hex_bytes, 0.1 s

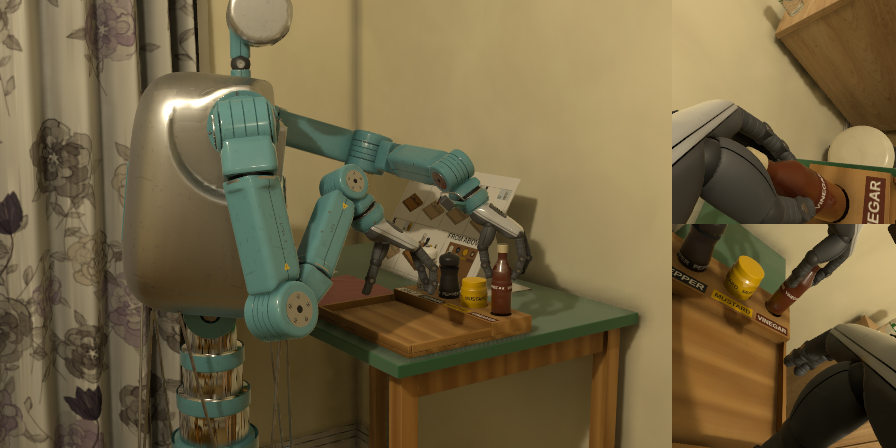R 113 401 1597, 0 100 0, 99 0 14, 96, tips 15 -12 123, 21 106 124, 4 106 125. L 324 393 1683, 0 100 0, -98 0 22, 32, tips 16 -22 124, 21 -69 126, 4 -69 125. Base. Camera 1294, 0 17 98, 100 1 0

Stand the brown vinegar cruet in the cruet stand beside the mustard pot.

8008008008008008000008008008008008008008008008008027FF826800800800D33800800800800800800800800800800800800
